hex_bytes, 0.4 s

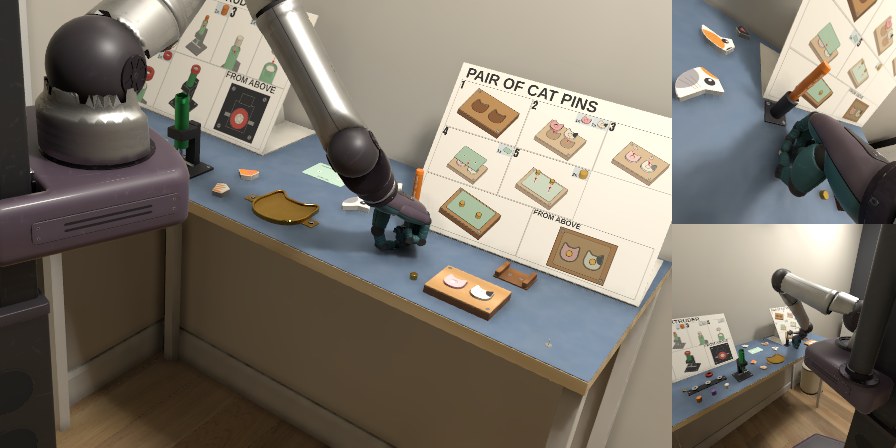R 176 678 1205, 3 100 2, 87 -4 50, 0, tips 17 38 106, 19 53 108, 7 43 72, -10 40 65, -21 40 58. Base. Camera 675, 5 47 88, 99 -11 0

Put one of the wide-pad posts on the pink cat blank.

7AC80C732800800800FED800800800800800800800800800800800800800800800800800800
